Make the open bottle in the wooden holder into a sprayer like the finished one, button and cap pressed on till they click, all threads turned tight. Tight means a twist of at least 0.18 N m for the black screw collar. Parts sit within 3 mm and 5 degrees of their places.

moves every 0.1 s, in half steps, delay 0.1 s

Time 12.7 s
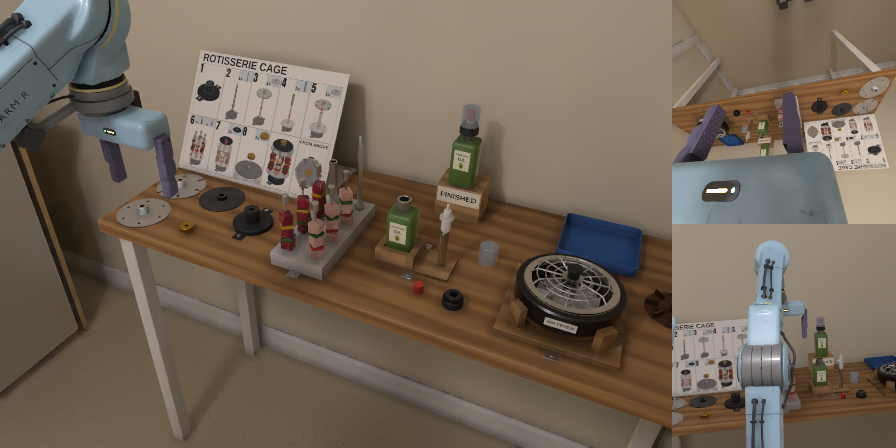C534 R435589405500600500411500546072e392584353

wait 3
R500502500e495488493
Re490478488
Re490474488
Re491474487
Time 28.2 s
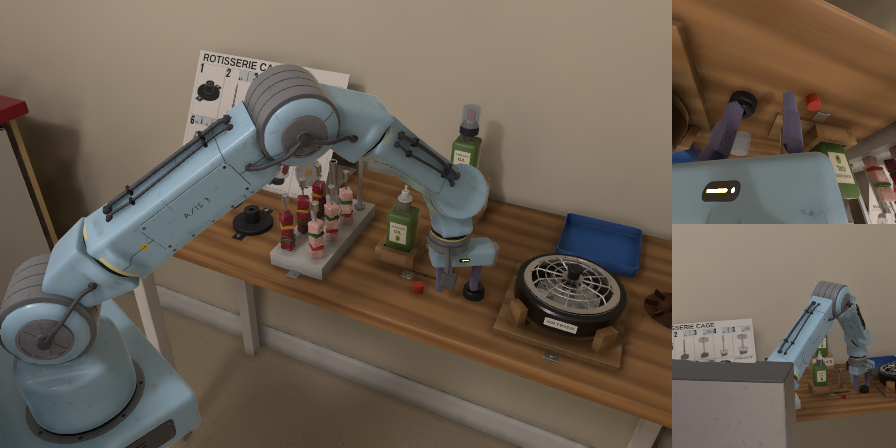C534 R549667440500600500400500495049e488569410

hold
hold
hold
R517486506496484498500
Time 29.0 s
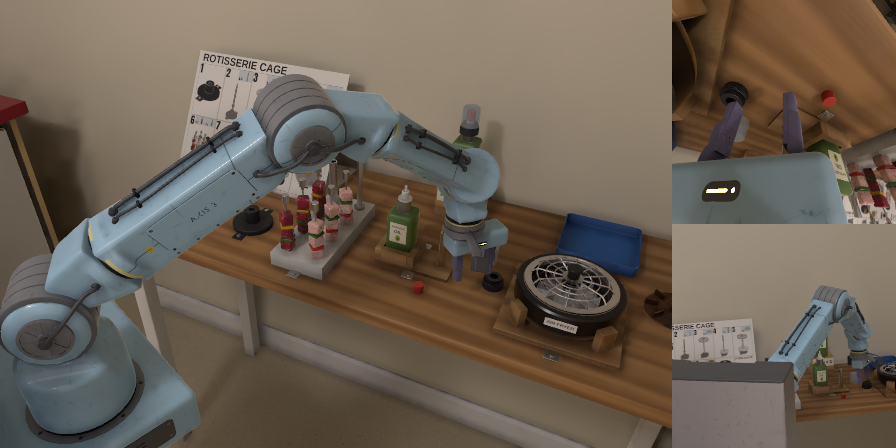C534 R561663445507600493411503455049e492577414

R568508527483436492500
R548516519488456497500
R527520509492478497500
R510514503496492498500
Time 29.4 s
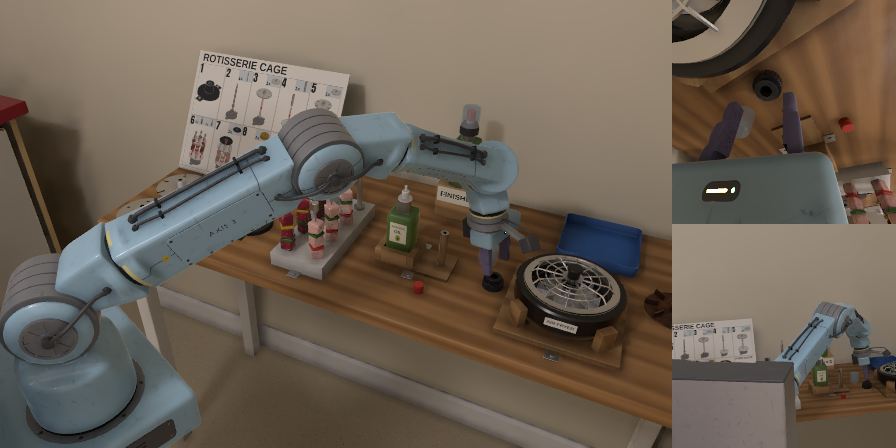C534 R572665449514598487432500427049e497589419

R502506502
R502502500
hold
hold
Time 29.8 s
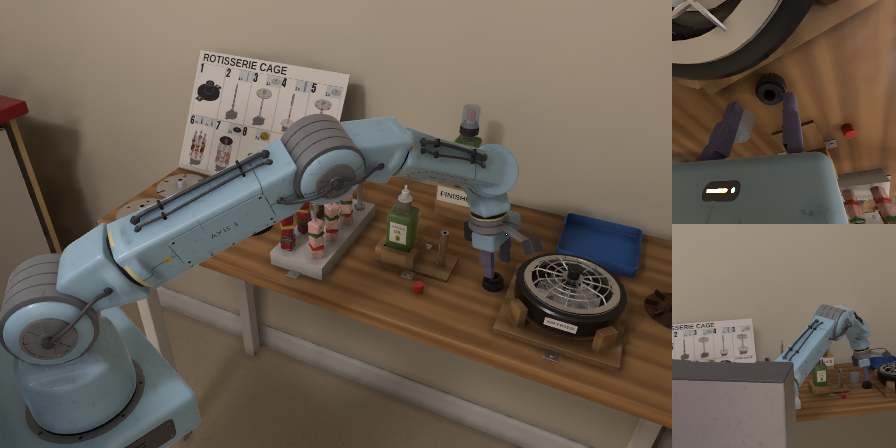C534 R573667449514598487432500426049e497590420

hold
R498516498
R496534496
R498536498
R500530502
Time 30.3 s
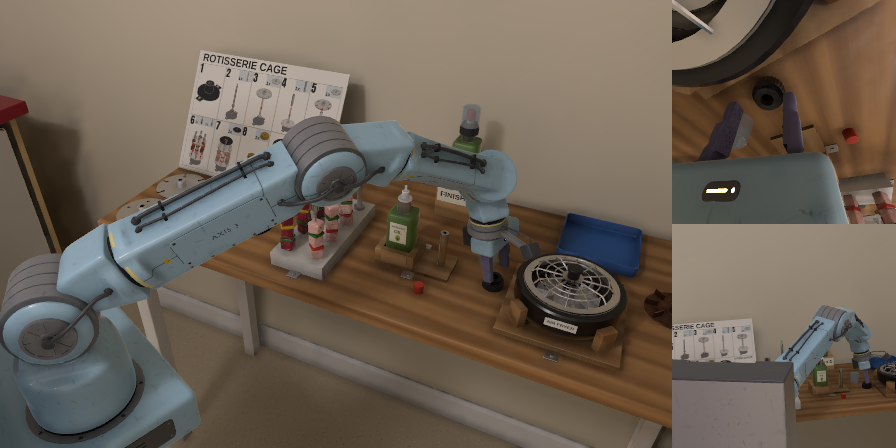C534 R572671449514598487432500426049e498591420

R502518504
R502510502
hold
hold
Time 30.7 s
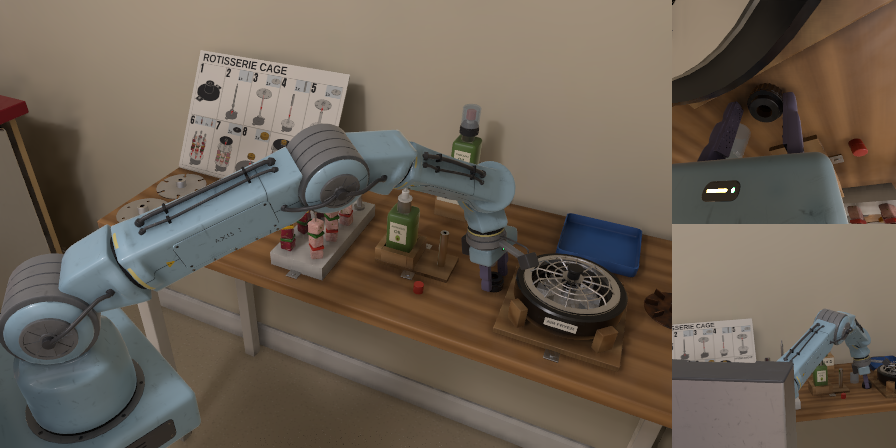C534 R572675449514598487432500426049e498593420

R500500500500498500460
R500500500500498500460
R500500500500500500460
R500500500500500500460
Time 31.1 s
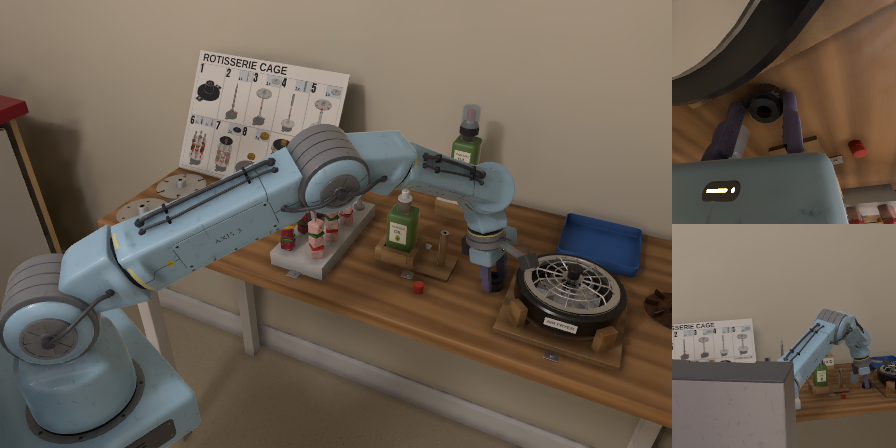C534 R572675449514598487433500426037e498593420

R500500500500500500490
R500500500500500500490
R500500500500500500490
hold
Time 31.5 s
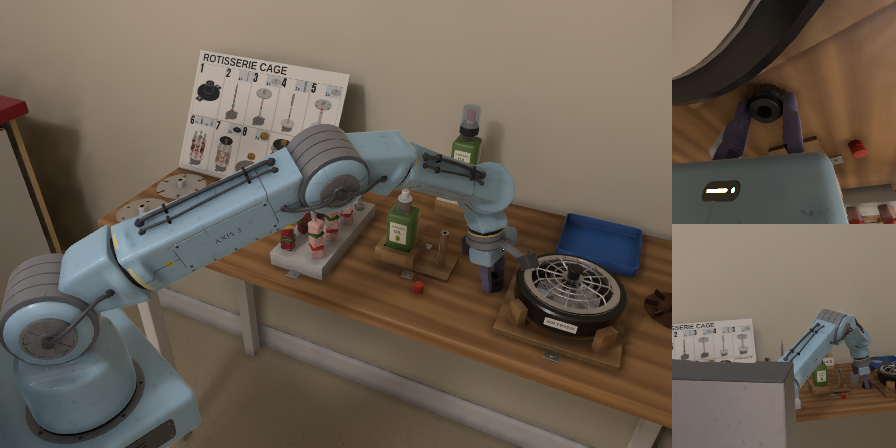C534 R572675449514598487433500426036e498593420

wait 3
R498474502500494500500
R493444505502486502500
R481422512502474502500
R468416519500460502500
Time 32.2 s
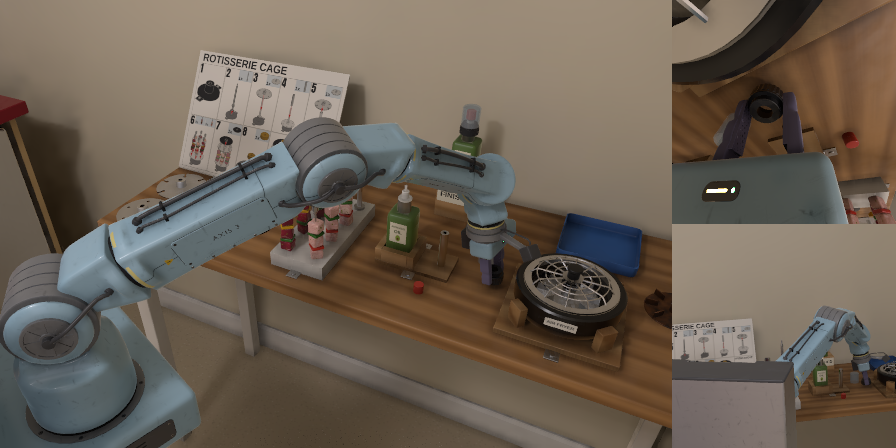C534 R571667450514598489439500421036e496586418

R457414528500450502500
R450418533502444504500
R446424535502440502500
R442424538500436500500
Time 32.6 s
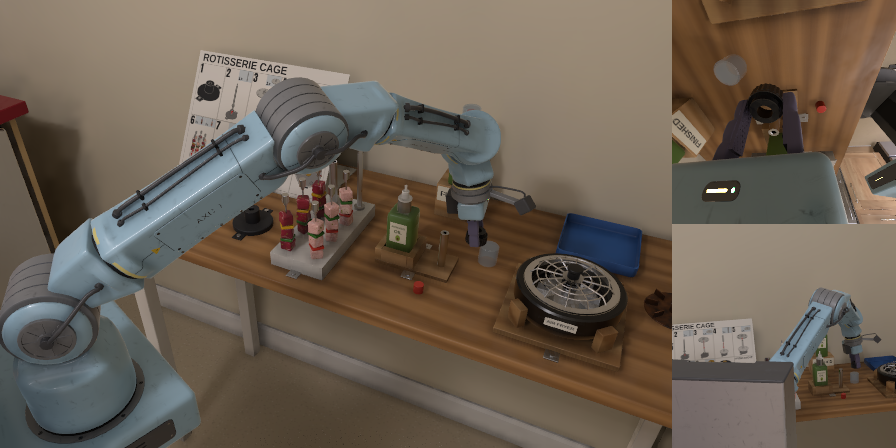C534 R562648456516599496474500403036e488570415

R438428540500438500500
R433434543500440498500
R433444541500448498500
R433452541500454498500e469464487
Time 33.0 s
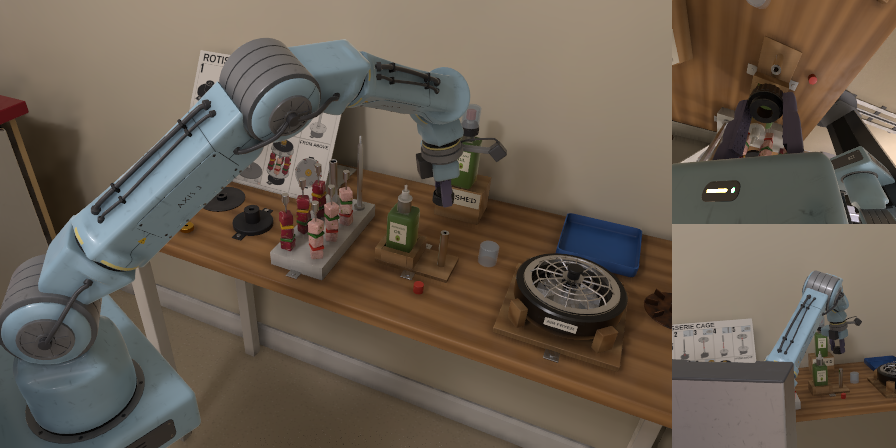C534 R548633466517598504521500402036e479558411

R446474535500468498500
R459492526500480498500
R478508516500490500500
R491514505500494500500
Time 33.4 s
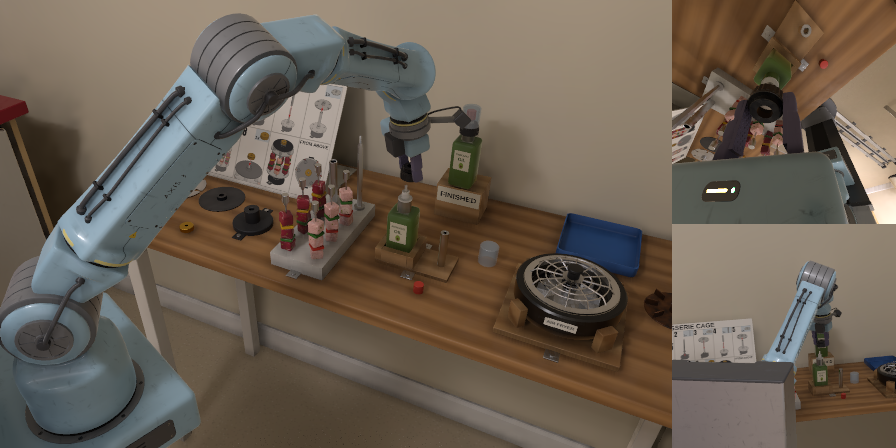C534 R537628472518598508541500409036e475554411

R498510502
R500504500
R500502500
hold
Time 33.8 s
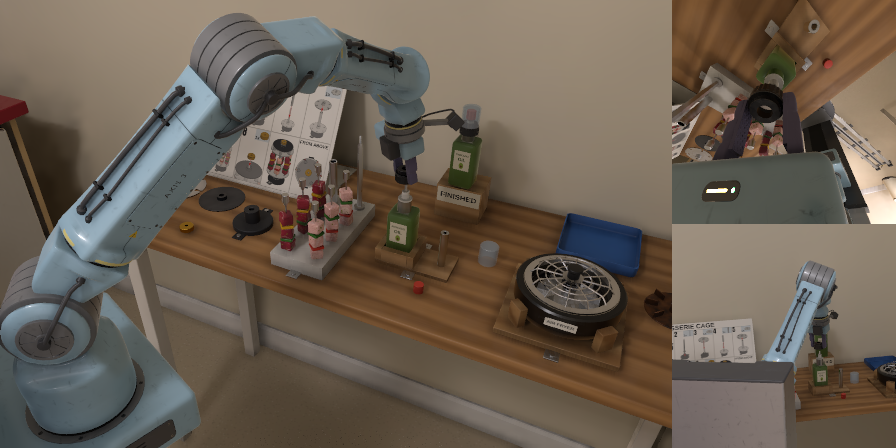C534 R537630473518598508543500410036e475555411

hold
R502506498
R504510498
R504512498
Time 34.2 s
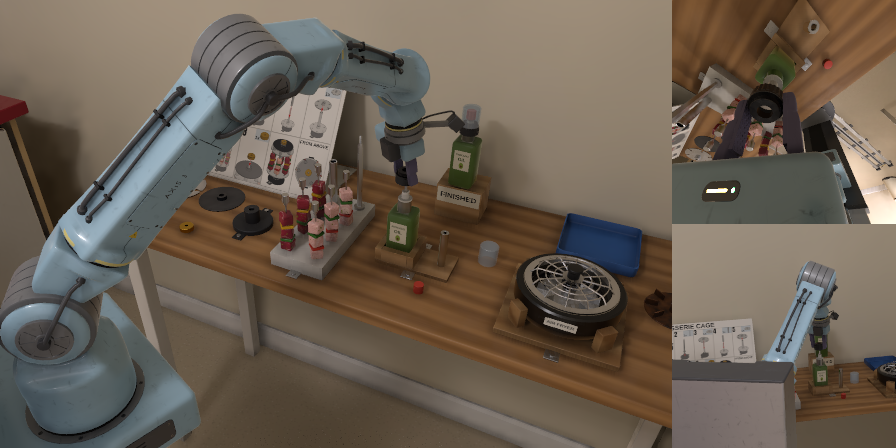C534 R537631472518598508543500410036e476555411

R502514500
R500526500
R500536500
R500534500
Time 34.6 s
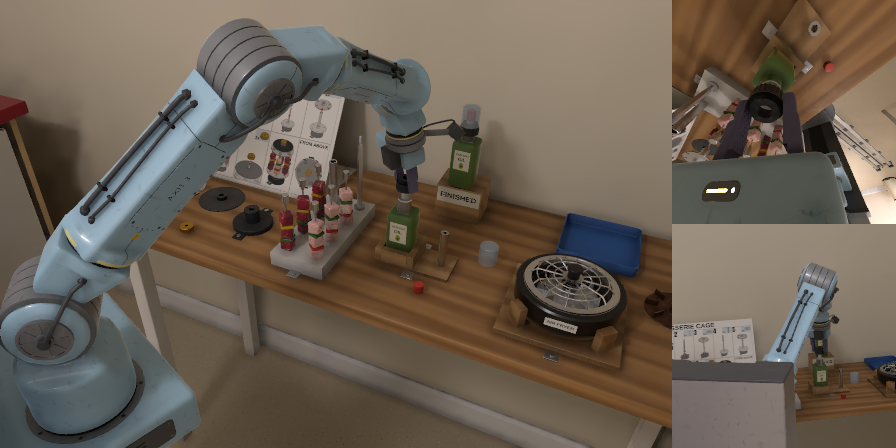C534 R537637472517598508543500410036e478557411

R500526500
R500518500
R502512500
hold
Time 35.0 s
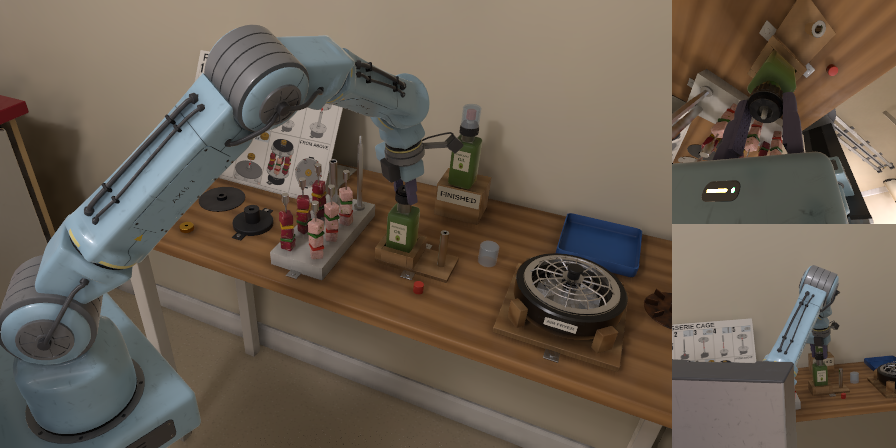C534 R537641472518598508543500410036e479559412

hold
R500500498
hold
R500500498500504500500
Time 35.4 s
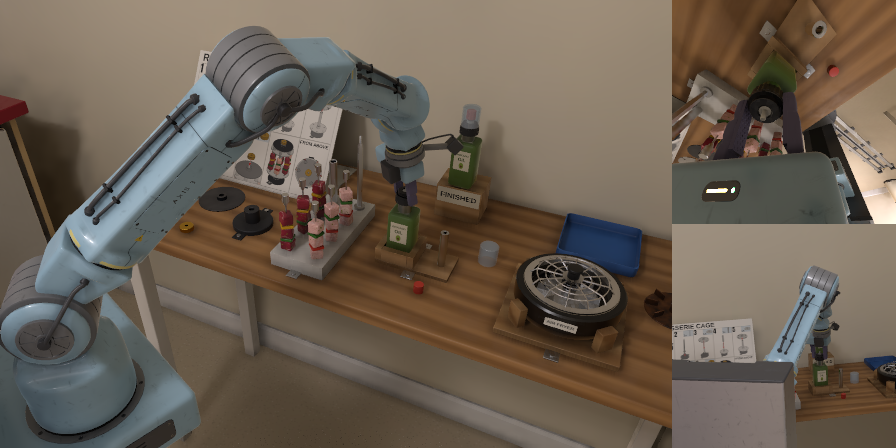C534 R537641472517598508543500410036e479559411

R496500498500526500500
R492500497500554500500
R488500497498578500500
R484500498500592500500
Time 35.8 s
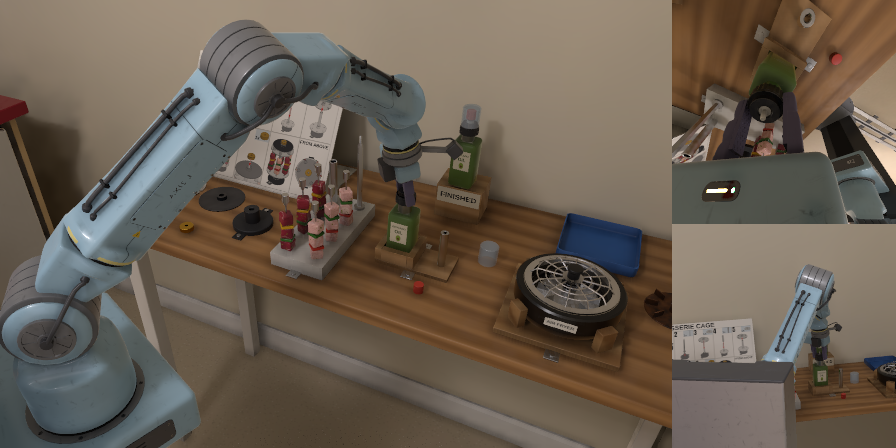C534 R536641472519598501506500400036e476557416

R484500502500602500500
R483502504500610502500
R485502509500612500500
R487502511500614500500
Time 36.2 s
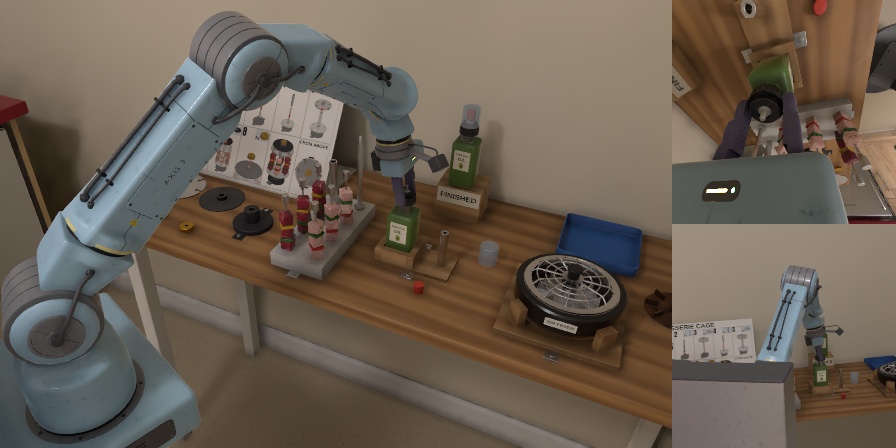C534 R532641473514598487431500427036e471558427

R490502515500614500500
R494502517502614500500
R498502518502614498500
R502502518500616498500
